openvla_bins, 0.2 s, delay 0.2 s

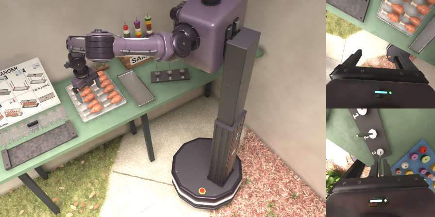R 115 -318 1704, 7 64 76, 23 -75 62, 14. L -357 -76 1356, 7 65 76, 60 -63 49, 110. Base. Camera 1245, -7 -65 -76

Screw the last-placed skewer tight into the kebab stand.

128 128 128 122 73 63 33 128 128 128 128 128 128 255 128 128 128
